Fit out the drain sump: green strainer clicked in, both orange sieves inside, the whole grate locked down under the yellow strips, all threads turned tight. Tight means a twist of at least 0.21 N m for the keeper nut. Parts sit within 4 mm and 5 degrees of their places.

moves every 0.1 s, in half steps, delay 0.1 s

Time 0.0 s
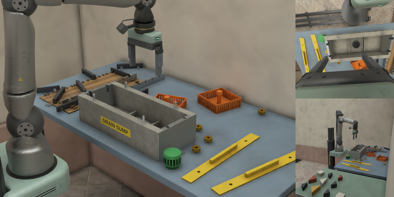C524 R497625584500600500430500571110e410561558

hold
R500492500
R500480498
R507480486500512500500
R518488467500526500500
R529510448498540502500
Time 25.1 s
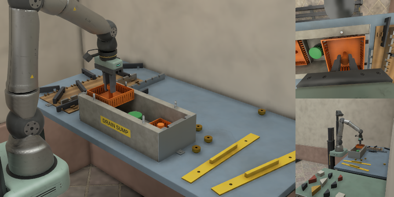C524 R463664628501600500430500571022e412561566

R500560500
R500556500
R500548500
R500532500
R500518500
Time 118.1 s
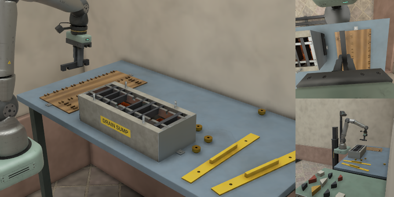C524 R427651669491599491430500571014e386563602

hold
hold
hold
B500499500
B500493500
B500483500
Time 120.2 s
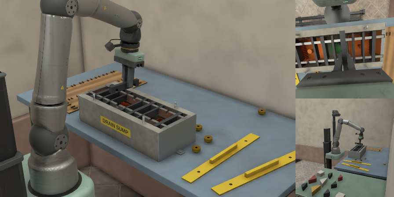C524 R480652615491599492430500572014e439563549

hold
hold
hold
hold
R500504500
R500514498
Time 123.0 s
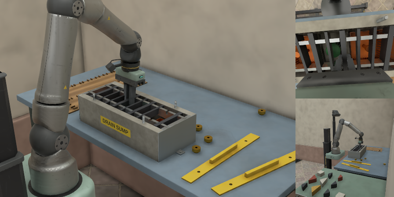C524 R481670615495600496429500571014e443564552

hold
R500502500500500500514
hold
R500502500
hold
R500494500
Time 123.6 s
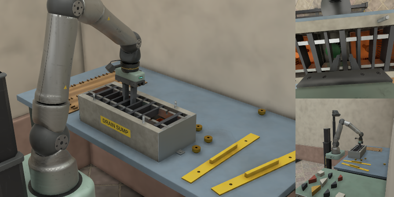C524 R481670615495600496429500571028e443564552

R500480500
R500466500
R498454502500500498500
R491460515496500494500
R478478533491500491500
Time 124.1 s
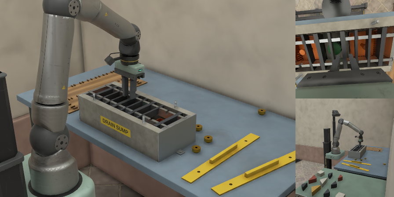C524 R481662616497600496430501571028e440563550

R465496554487498485479
R454498569485498481500
R449500579483500477500
R449500581481500477500
R447498582481500477500
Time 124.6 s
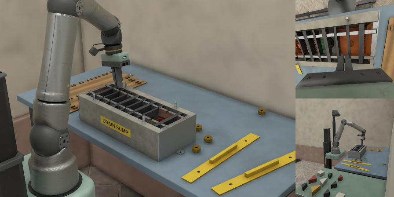C524 R470660633513597481431523569003e441566561

R447498580483498477500
R449504577483498477500
R451512575483500477500
R460530565487500481500
R473556544491500489500
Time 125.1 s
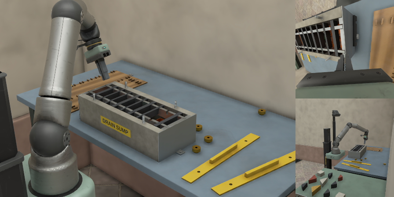C524 R456662655533588465438548562003e437579587

R485574523494500494500
R493580510
R498564502
R502538500502500500500
R500516500
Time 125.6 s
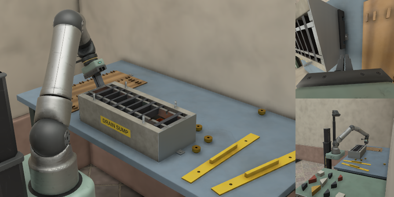C524 R453679659537585462440553560003e435590600

hold
R500502500
hold
hold
R502504498
R504510496
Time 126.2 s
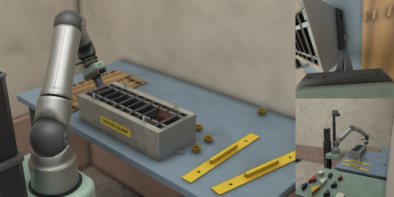C524 R453681659537585462441553561003e435591600

R509522491
R515532487
R517534485
R513530485
R507520490
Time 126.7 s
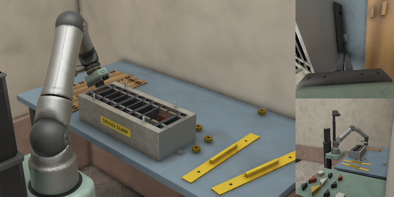C524 R456688656537585462441553561003e436591601

R502510496
R496502494
R489500489
R487500487
R485500487
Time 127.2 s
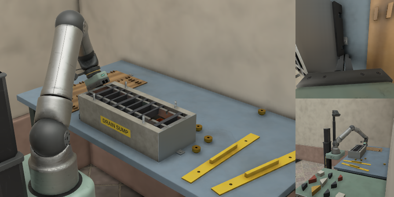C524 R455690654537585462441553561003e436591600

R485500487
R487498487
R491500491
R494500494
hold
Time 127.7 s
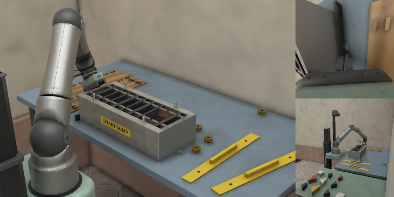C524 R452690651537585462441553561003e435589598

hold
hold
R496494502498500498500
R493486508
R485472517
R481462519
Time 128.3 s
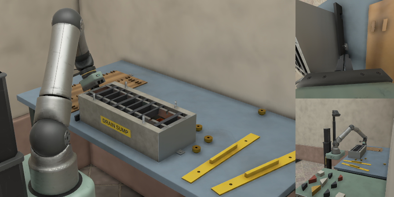C524 R451688652538584462441554560003e434589599

R479468513504498502500
R478480499510498501500
R468488476520500503500
R457496459528498504522
R451496449534498504500
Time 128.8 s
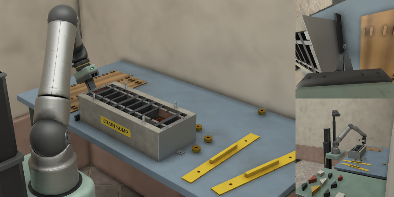C524 R445682652537588469440548564003e431583593

R449498449536496504500
R451496449536494504500
R451496449536494506500
R449494447536494506500
R451494449534492504500
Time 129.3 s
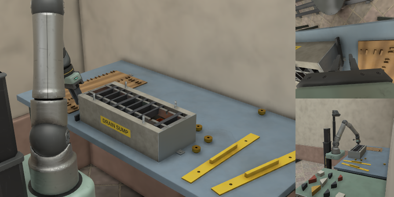C524 R431681638534594502435522573025e426568569

R459494453530490502500
R469496456524492502500
R492496462514496503500
R512498471506498502500
R517500481
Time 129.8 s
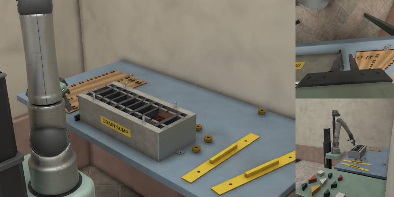C524 R422679626530591528430501571025e423562548

R511500487
hold
hold
hold
hold
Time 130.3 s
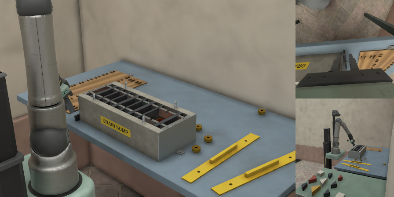C524 R424679623530591529430500571025e423561544

R502506502
R504512504
R508522505
R511530509
R513536511
R513536511
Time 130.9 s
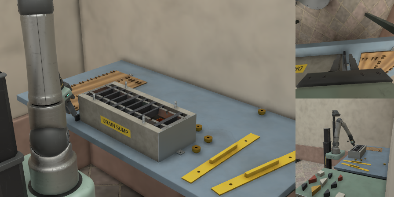C524 R426684624530591529430501571025e423562550

R513530509
R508524507502500500500
R504514504
hold
R502500500
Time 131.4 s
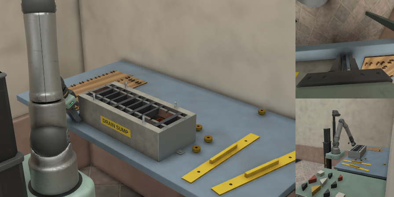C524 R428691626530591530430500571025e423564558

R502500500500500500474
hold
hold
hold
R500498500
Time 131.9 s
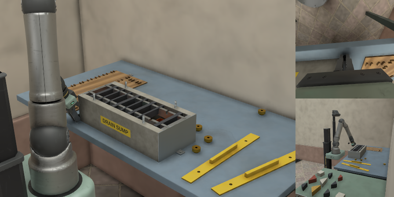C524 R429691626530591530430500571007e423564558

R500492500
R498484502
R496470504
R493462508
R477470521
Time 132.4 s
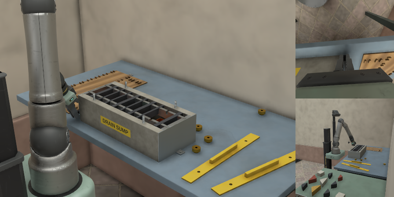C524 R428687627530591529430500571007e424563555

R462484538
R457494555
R462498567
R481500577500500500500
R501500584
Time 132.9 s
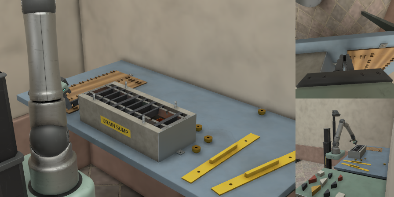C524 R419684640530591529430501571007e422565561

R527500576500500502500
R542500563
R547502551500500502500
R541508541
R526512526500500500500
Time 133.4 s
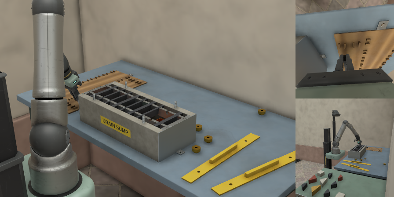C524 R428685658528592528430500571007e425571575

R511512509
R502506502
hold
hold
hold
R500502500
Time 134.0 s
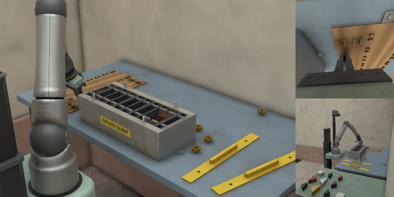C524 R430687661528592528430500571007e427573578

R500504500
R498510500
R498512500
R500510500
R500506500
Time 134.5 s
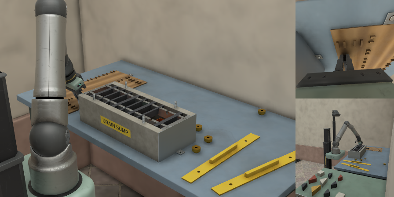C524 R430689661528592528430500571007e426574579

hold
hold
hold
R502500500500500500520
hold
hold
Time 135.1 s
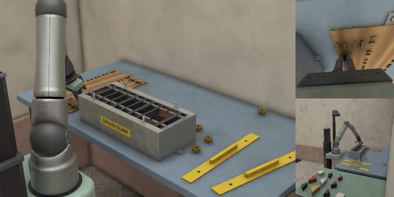C524 R430690661528592527430500571026e426574580

hold
R500492500
R500480500
R500464502
R502448504498500502500
R511450509493500508506
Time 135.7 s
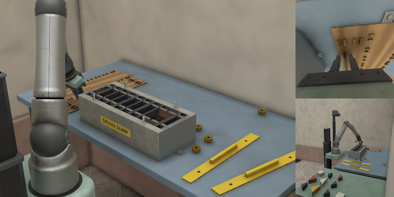C524 R430685661528592528430500571027e427572578

R523468523485500515500
R534488532479500519500e554522533
R538498538477500523500
R538502538477500523500
R534504536477500523500
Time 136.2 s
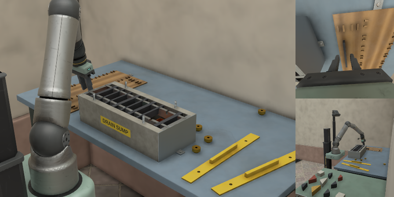C524 R437678667514598514430500571033e438576581

R528502528483500519500
R519502517489500511500
R508502507494500504500
R502504504
hold
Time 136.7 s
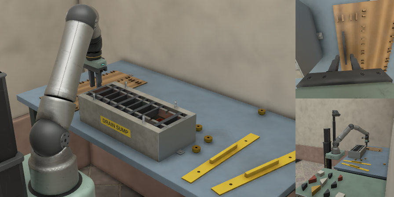C524 R443678674500600500430500571033e447584591

hold
hold
R500508500
R498518498500498500500
R498532498
R498542498
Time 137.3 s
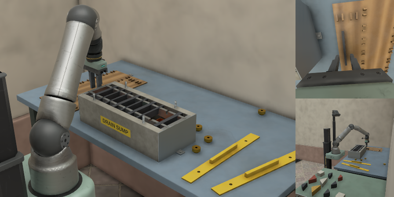C524 R443681674500600500430500571033e447585591

R500542500
R500530500
R500516500
hold
hold
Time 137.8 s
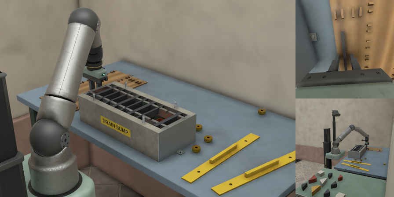C524 R443689674500600500429500571033e448588594

R502500500502500500466
hold
hold
hold
R500498500
R500488500
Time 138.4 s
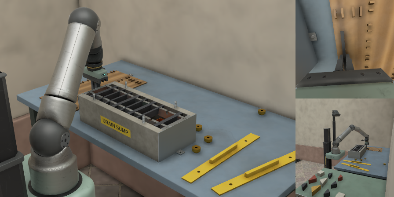C524 R443689674500600501429500571007e448587594

R502470496
R513442481
R526420466498500502500
R537412452
R542418443
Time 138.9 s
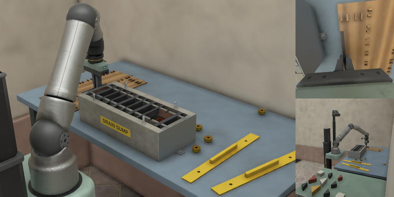C524 R446678670500600500429500571007e448582587

R544422439
R546424439498500500500
R550428437
R552436433496500502500
R557456424
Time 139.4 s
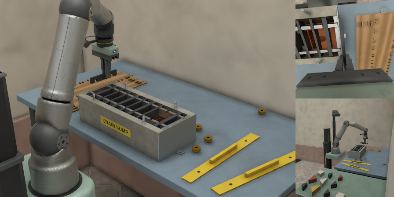C524 R458657653499600500429500571007e447570568

R563476418
R565488416498502502500
R565496416
R567500416
R565498414498500500500
